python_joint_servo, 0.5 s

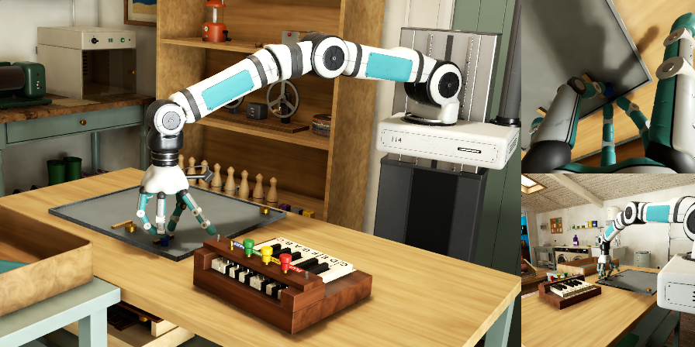R joints 36 73 41 0 65 -27, 659 -426 849, 0 0 -100, 99 -16 0, 27, tips 0 -21 146, 110 -36 132, 13 18 147, -13 17 146, -113 -36 129. Torso joints 703. Base. Camera 1770 367 1358, -86 -43 -26, -46 89 5
arm.servo_j([0.620, 1.276, 0.724, 0.004, 1.139, -0.465])
arm.gripper.move(0.027)
arm.move_thumb(0.000, -0.021, 0.146)
arm.move_index(0.110, -0.036, 0.132)
arm.move_middle(0.013, 0.018, 0.147)
arm.move_ring(-0.013, 0.017, 0.146)
arm.move_little(-0.113, -0.036, 0.129)
torso.move(0.703)
base.move(0.000, 0.000, 0.000)

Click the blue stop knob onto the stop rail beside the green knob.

arm.servo_j([0.620, 1.298, 0.723, 0.004, 1.118, -0.465])
arm.move_index(0.114, -0.037, 0.128)
arm.move_middle(0.012, 0.017, 0.146)
arm.move_ring(-0.012, 0.017, 0.146)
arm.move_little(-0.112, -0.037, 0.129)
